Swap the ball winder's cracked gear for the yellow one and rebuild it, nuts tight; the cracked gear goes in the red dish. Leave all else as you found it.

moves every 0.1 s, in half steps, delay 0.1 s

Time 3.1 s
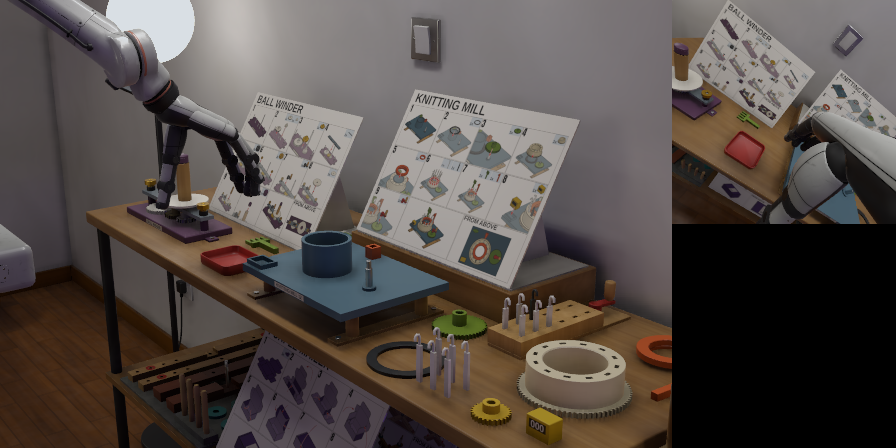C517 R440612673500600500582500558136t521484675i530648677m506649678r482650673l460647646e326497658

hold
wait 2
R500498500e494510500
Re490518501
Re488522501
R499496498e486522502
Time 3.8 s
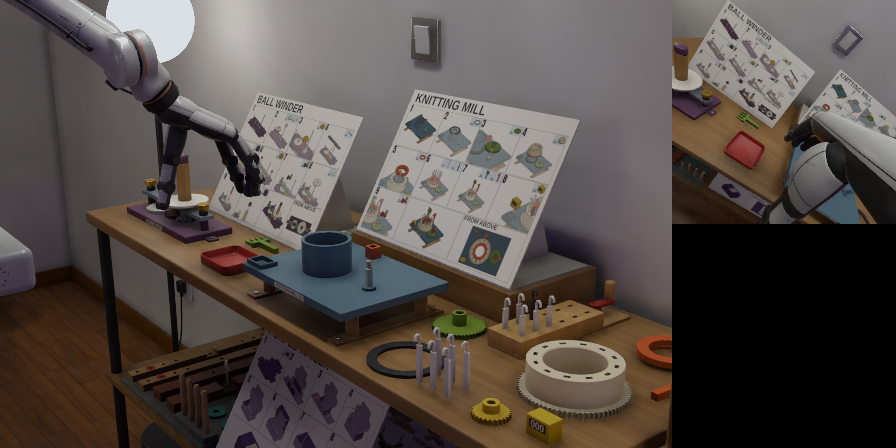C517 R440612673500600500582500558136t521484675i530648677m506649678r482650673l460647646e324500658

Re486526502
Re486530502
Re486534502
Re484536503
Re484540503
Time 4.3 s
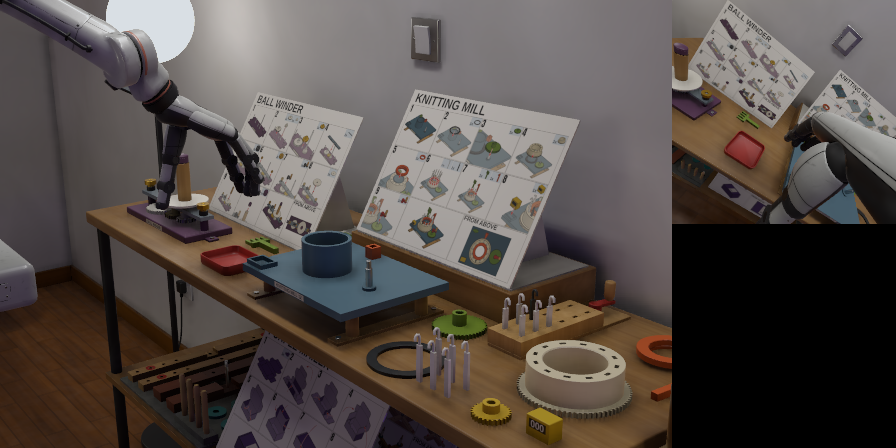C517 R440612673501600500582499558136t521484675i530648677m506649678r482650673l460647646e320508659

R500498500e486542502
Re486542502
Re488542501
Re490542501
Re490542501
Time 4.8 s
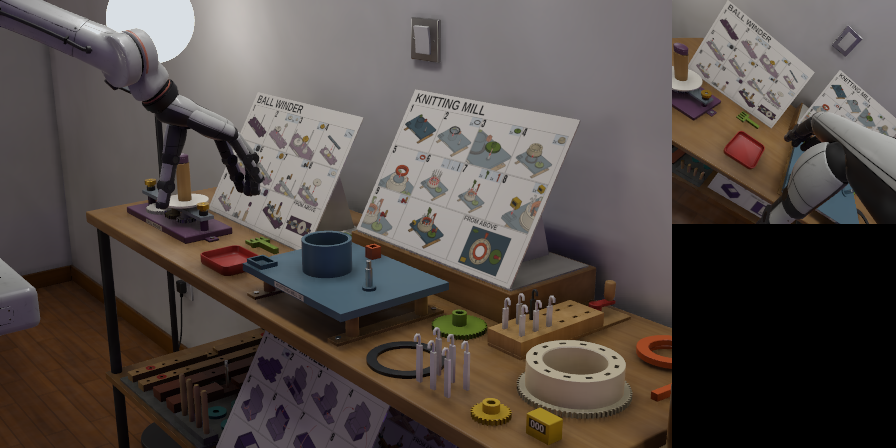C517 R440612673501600500582499558136t521484675i530648677m506649678r482650673l460647646e316520659

Re490542501
Re492542500
Re494542500
Re494540500
R500500500e496540499
